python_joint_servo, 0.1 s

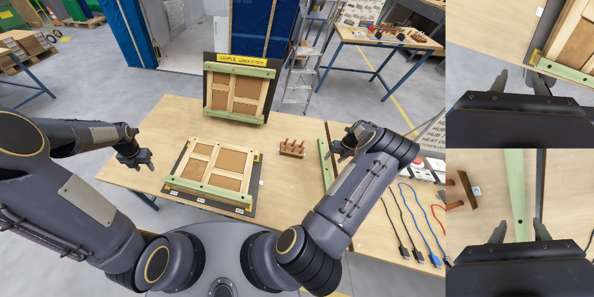R joints 35 53 -12 52 -6 62 -24, 497 -591 88, 0 0 -100, -26 -97 0, 57. L joints -12 17 -34 113 -13 46 -12, 381 339 192, 1 0 -100, 0 -100 0, 51. Torso joints 587. Base. Head 0 53. Camera 47 -1 773, 61 0 -80, 0 -100 0
right.servo_j([0.613, 0.922, -0.207, 0.909, -0.107, 1.089, -0.422])
right.gripper.move(0.057)
left.servo_j([-0.218, 0.291, -0.597, 1.971, -0.230, 0.809, -0.202])
left.gripper.move(0.051)
torso.move(0.587)
base.move(0.000, 0.000, 0.000)
head.move(0.000, 0.918)

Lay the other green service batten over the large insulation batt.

right.servo_j([0.627, 0.969, -0.204, 0.907, -0.104, 1.043, -0.423])
